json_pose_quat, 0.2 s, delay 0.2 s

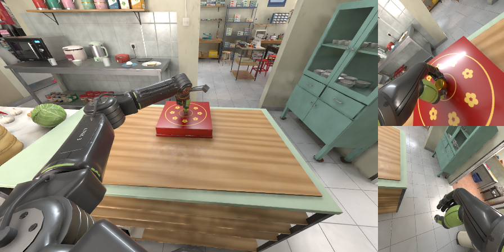R 290 -446 229, 0 0 -100, 97 -25 -1, 15, tips 15 32 125, 21 62 125, 4 62 125, -12 62 122, -27 64 109. L 645 338 82, -1 1 -100, -88 -47 0, 16, tips 14 -32 123, 24 -64 125, 6 -63 124, -10 -43 56, -22 -42 51. Base. Head 27 39. Camera 98 39 472, 70 36 -62, 46 -89 0
{"right": {"position": [0.290, -0.446, 0.229], "rotation": [0.002, -0.792, -0.611, 0.001], "gripper": 0.015, "thumb": [0.015, 0.032, 0.125], "index": [0.021, 0.062, 0.125], "middle": [0.004, 0.062, 0.125], "ring": [-0.012, 0.062, 0.122], "little": [-0.027, 0.064, 0.109]}, "left": {"position": [0.645, 0.338, 0.082], "rotation": [0.004, -0.859, 0.512, 0.006], "gripper": 0.016, "thumb": [0.014, -0.032, 0.123], "index": [0.024, -0.064, 0.125], "middle": [0.006, -0.063, 0.124], "ring": [-0.010, -0.043, 0.056], "little": [-0.022, -0.042, 0.051]}, "base": [0.000, 0.000, 0.000], "head": [0.474, 0.672]}

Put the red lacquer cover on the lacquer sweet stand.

{"right": {"middle": [0.004, 0.061, 0.126]}, "left": {"position": [0.643, 0.339, 0.113], "rotation": [0.003, -0.859, 0.513, 0.005], "gripper": 0.035, "thumb": [0.014, -0.020, 0.124], "index": [0.024, -0.074, 0.125], "middle": [0.006, -0.074, 0.125], "ring": [-0.010, -0.043, 0.058], "little": [-0.022, -0.041, 0.053]}, "head": [0.475, 0.672]}
